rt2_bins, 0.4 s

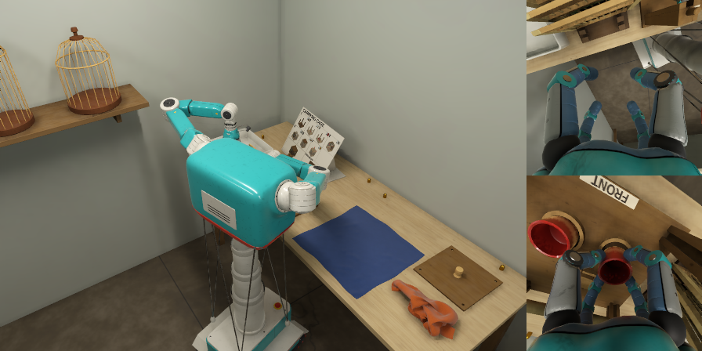R 344 120 61, 1 0 -100, 57 82 0, 38, tips 0 -24 123, 25 0 123, 0 27 123, -25 0 123. L 278 333 271, 0 1 -100, 24 -97 0, 59, tips 0 36 123, 37 0 123, 0 -36 123, -36 0 123. Base. Camera -884 -936 1353, 60 55 -59, 66 -75 -2

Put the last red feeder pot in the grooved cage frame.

0 128 128 123 127 129 128 209 128 128 128 128 128 128 128 128 128 128 128 128 128 128 128 128 128 128 135 128 128 128 128 128 128 128 128 128 128 128 128 128 128 128
